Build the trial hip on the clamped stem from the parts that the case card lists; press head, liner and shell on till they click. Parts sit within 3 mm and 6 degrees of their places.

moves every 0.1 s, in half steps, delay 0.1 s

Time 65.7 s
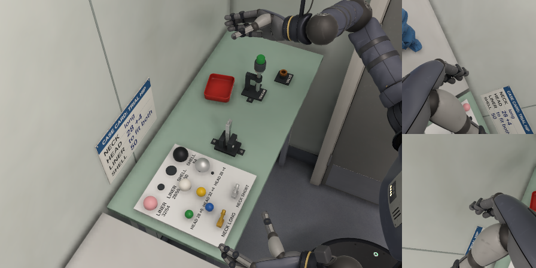C553 R515679471402514486491533594096t515488623i521606624m504606625r487607622l472604602e606703509 L517724353449514585581474553096t515512623i521394624m504394625r487393622l472396602e574768270

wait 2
Ri501500500r500489501l500498501
Ri502500500m501500500r500458494l502476507
Ri502500500m502500500r502437467l506446496
Rm502500500r503449447l507439468
Rr502477457l505461455
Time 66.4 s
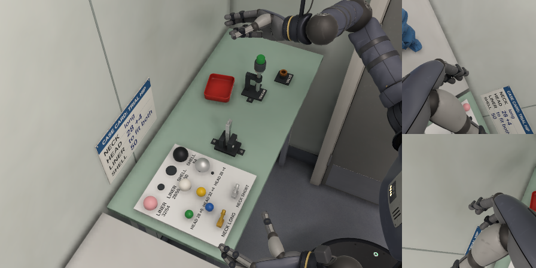C553 R515679471402514486491533594096t515488623i523605624m505606625r488563614l474577609e606703509 L517724353449514585581474553096t515512623i521394624m504394625r487393622l472396602e574768270

Rl501488464
Rr500500496l500500486
Rt500501500i501498501m500499500r500501495l500501494
R499504496502498498500t500509501i500488501m500491500
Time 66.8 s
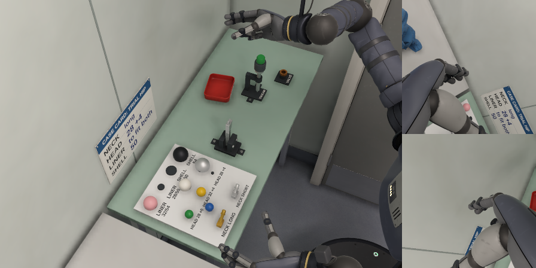C553 R515679471402514486491533594096t515488623i523606624m506606625r490540571l478538563e606703509 L517724353449514585581474553096t515512623i521394624m504394625r487393622l472396602e574768270

R499514492503496496500t500511501i500486501m500488500 L502500498
R500528482507494493500t500515501i500488500m500488500r500500499 L504500497
R498544472513490488500t500512500i500490499m500488500 L503500496
R497558460518484484500t500513500i500489500m500488500 L503500496
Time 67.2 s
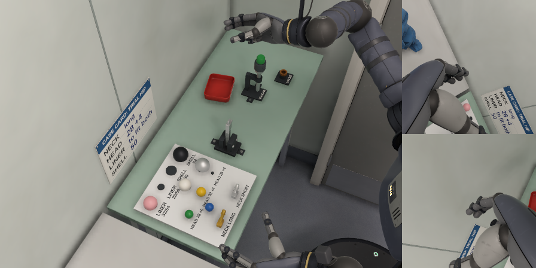C553 R515682469403518483489530595079t515499624i523591626m506595625r490541566l478539560e606703509 L518724353449514585581474553096t515512623i521394624m504394625r487393622l472396602e574768270

R496568454520482481500t500514500i500488500m500488500 L501500496
R497552464516486486500t500511500i500495500m500488500
R498524484t500503500i500495500m500495500
Rt500502500i500497500m500495500
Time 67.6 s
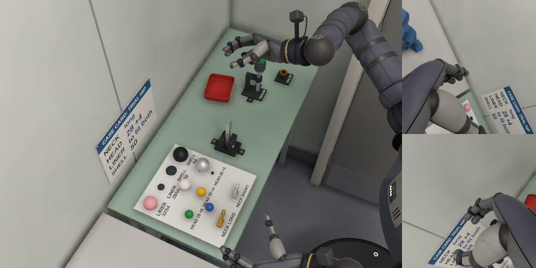C553 R515696460408532476481519596049t515515624i523579625m506580625r490540566l478539560e604705509 L518724352449514585581474553096t515512623i521394624m504394625r487393622l472396602e575768269

Rt500505499i500496499m500497499r500500499l501501499
Rt502525495i499488498m500488497r500500497l501501498
Rt500507499i500496500m500496499r500500499l500500499
R500500500500500498500t500494501i501503501m500503501r500500501l500500501
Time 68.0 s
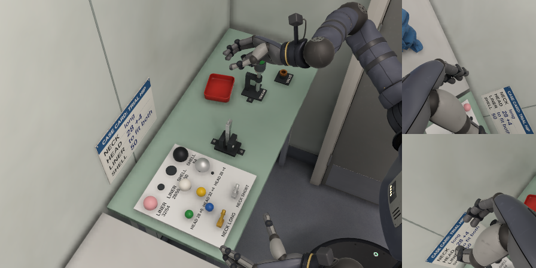C553 R515696460409532476481519596034t515524623i523573624m506573624r490541565l479539559e604705509 L518724352449514585581474553096t515512623i521394624m504394625r487393622l472396602e575768269

R501506496502498498500 L500498500500498500500
R500516488505494495500
R497534478511490491500i500501500
R496548468516488486500
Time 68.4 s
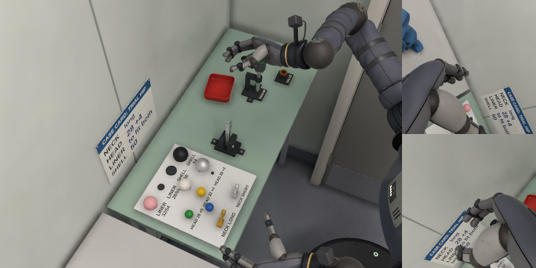C553 R515699458410536474479517596042t515519624i524575625m506575625r490541566l479539560e603706508 L518724352448514584580474554096t515512623i521394624m504394625r487393622l472396602e575768270

R495560460520484481500e483498490
R494568454521482479500e481498490
R494570454521480479500e476500487
R494570454521480479500
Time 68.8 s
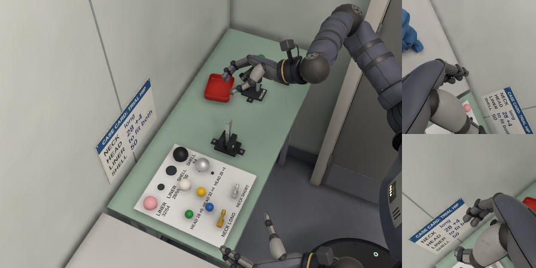C553 R514711451418550471470507595042t515518624i524575625m506576625r490541566l479539560e600706507 L518724352448514584580474554096t515512623i521394624m504394625r487393622l472396602e574768270

R496570454521480479500
R494570452521480477500
R494570452521482477500
R494570452521482479500
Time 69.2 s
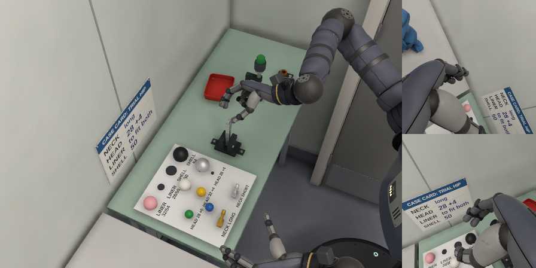C553 R513728440433567469456498590042t515518624i524575625m506576625r490541566l479539560e592706503 L518724352448514584580474554096t515512623i521394624m504394625r487393622l472396602e574768270

R492568451521480479500
R491568449521480479500
R491570449521480479500e454498458
R491568449521480479500
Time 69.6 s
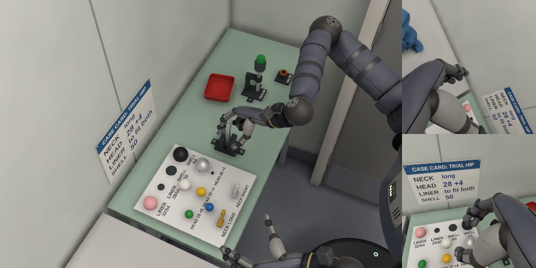C553 R512744429449582473443492582042t515518624i524575625m506576625r490541566l479539560e582707495 L518724352448514584580474554096t515512623i521394624m504394625r487393622l472396602e574768270

R491568449521480479500
R493570446521480479500
R491568447521482479500
R491568447521482479500
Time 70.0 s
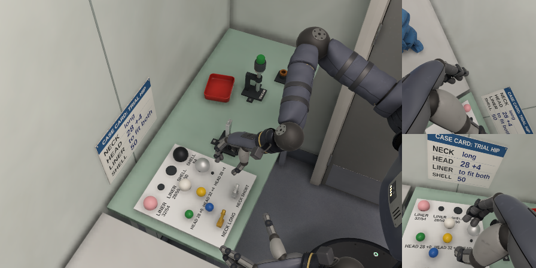C553 R511760418467592481429489570042t515518624i524575625m506576625r490541566l479539560e572708484 L518724352448514584580474554096t515512623i521394624m504394625r487393622l472396602e575768270

R491568447521480479500
R491568447521480479500
R491568447522480481500
R493566448522482481500
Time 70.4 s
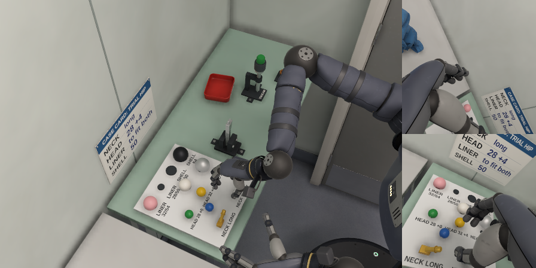C553 R509776407485599494418491557042t515518624i524575625m506576625r490541566l479539560e562712470 L518724352448514584580474554096t515512623i521394624m504394625r487393622l472396602e575768270

R497560458518484484500
R498550466513488488500
R501536478
R502522486
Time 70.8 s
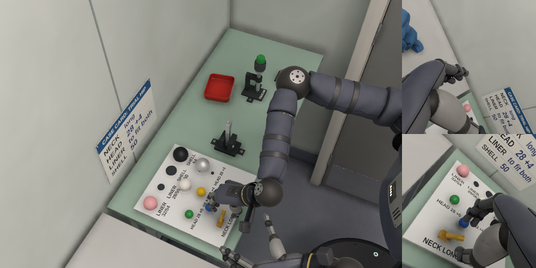C553 R509789397497600507411495546042t515518624i524575625m506576625r490541566l479539560e557718456 L518724352448514584580474554096t515512623i521394624m504394625r487393622l472396602e575768270

R501510494500500500500
hold
R500500502
hold
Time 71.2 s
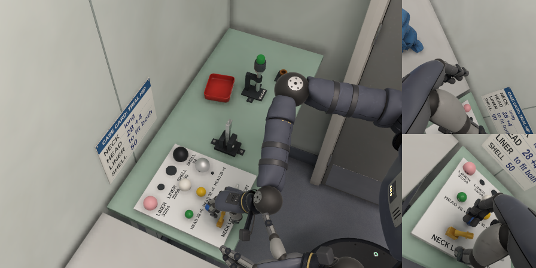C553 R509792395498600507411495545042t515518624i524575625m506576625r490541566l479539560e556720454 L518724352448514584580474554096t515512623i521394624m504394625r487393622l472396602e575768270

hold
R500500500t500501500i500499500m500499500
R496508501t500505500i500495500m500495500
R490516503
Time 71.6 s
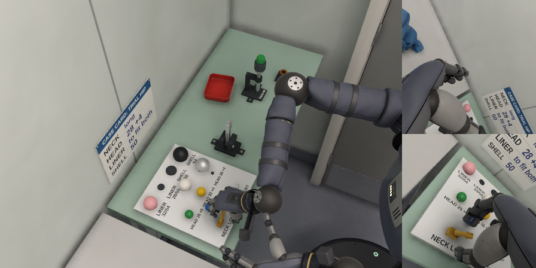C553 R509792396498600507411495545041t515519624i524575625m506575625r490541566l479539560e556720454 L518724352448514584580474554096t515512623i521394624m504394625r487393622l472396602e575768270

R487526506500498500500t500505500i500495500m500495500
R487532506t500504500i500495500m500495500
R491532505t499504500i500495500m500495500
R493530505t499504500i500495500m500495500
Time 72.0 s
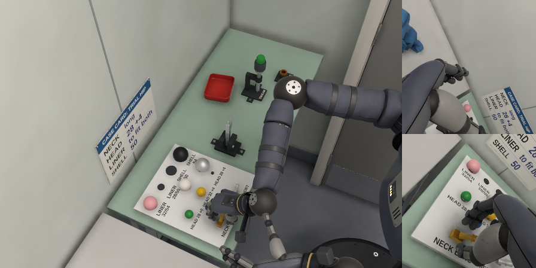C553 R506798397498600507411495545029t516525624i524568625m506568625r490541566l479539560e556723454 L518724352448514584580474554096t515512623i521394624m504394625r487393622l472396602e575768270

R494526503t500504500i500495500m500495500
R496520501t500504500i500495500m500495500
R500514500t500505500i500495500m500495500
R502510500i500495500m500495500
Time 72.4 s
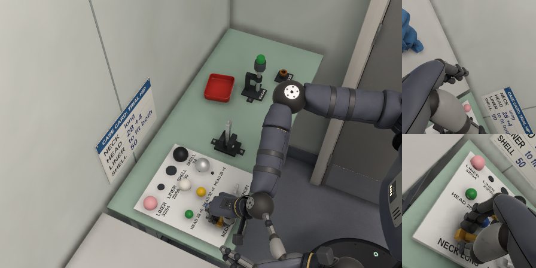C553 R505804397498600507411495544018t515529624i524562625m506562625r490541566l479539560e555726453 L518724352448514584580474554096t515512623i521394624m504394625r487393622l472396602e575768270

Rt500505500i500495500m500495500
Rt500501500i500499500m500499500
Rt501508497i499496498m500497498r500500499l500500499
R500502500t502515495i498493497m500494496r500500497l501500497
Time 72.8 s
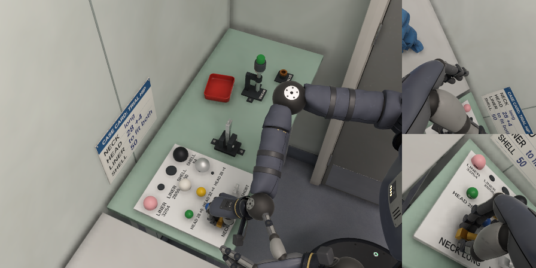C553 R505804397498600507411495544014t515531625i524559626m506560626r490541566l479539560e555727453 L518724352448514584580474554096t515512623i521394624m504394625r487393622l472396602e575768270

Rt502519493i498491496m500492495
Rm500492496r500500497l501501497
R500498500r500500497l501500497
R500490500m499492497
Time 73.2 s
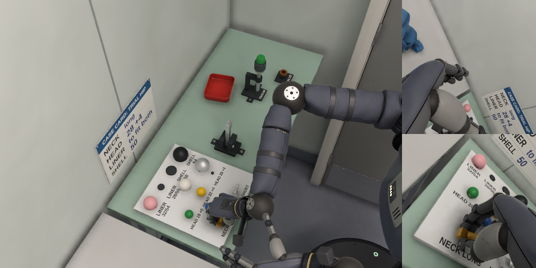C553 R505805397498600507411495544011t515533624i524559625m507559624r490541563l479540556e555727453 L518724352448514584580474554096t515512623i521394624m504394625r487393622l472396602e575768270

R500478502r500500497l500500498
R501464508
R502452518r500501497l500500498
R505442540
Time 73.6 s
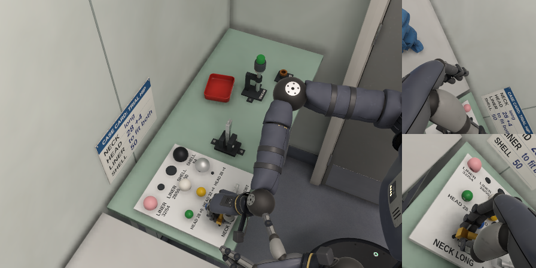C553 R505799398498600507411495544011t515533624i524559625m506559625r490540560l479540554e556724454 L518724352448514584580474554096t515512623i521394624m504394625r487393622l472396602e575768270

R508438561i498491497r500501498l500501498
R508436576
R508438580r500501498
R511442581
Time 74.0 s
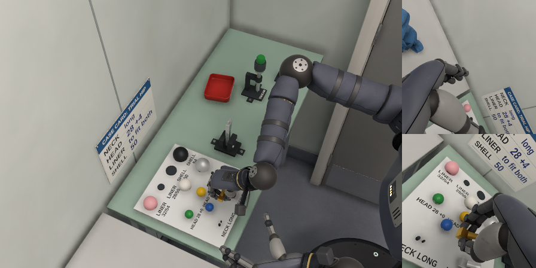C553 R507785412498600507411495544011t515533624i523559625m506559625r490541557l478541552e560716467 L518724352448514584580474553096t515512623i521394624m504394625r487393622l472396602e575768270

R511446583i499490497r500501499l500501499
R511450587
R510452589
R512454589
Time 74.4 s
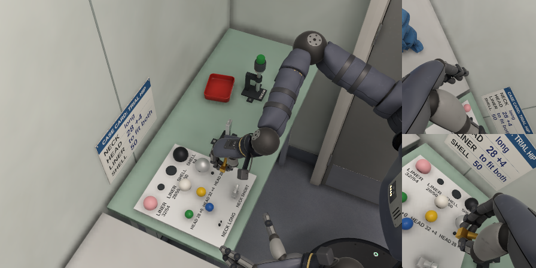C553 R509774431498600507410495544011t515533624i524559625m506559625r490542556l478542551e571709483 L518724352448514584580474553096t515512623i521394624m504394625r487393622l472396602e575768270

R512458589
R510460591
R512464593
R512474595e567502550
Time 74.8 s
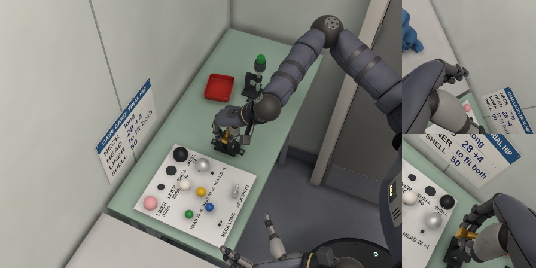C553 R511764451498600507411495544011t515533624i524559625m506559625r490542556l478542551e585707497 L518724352448514584580474553096t515512623i521394624m504394625r487393622l472396602e575768270

R510484595e564504542
R509504582e553514535
R508520559e536522526
R504526534
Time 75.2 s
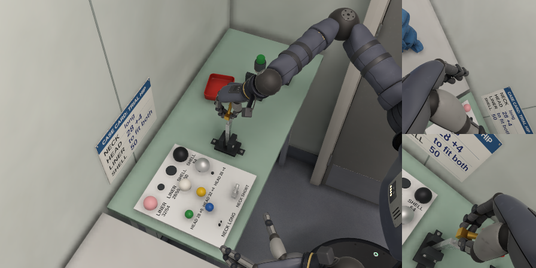C553 R514763470498600507411495544011t515533624i524559625m506559625r490542556l478542551e598709507 L518724352448514584580474554096t515512623i521394624m504394625r487393622l472396602e575768270

R502524514
R500514502
hold
hold
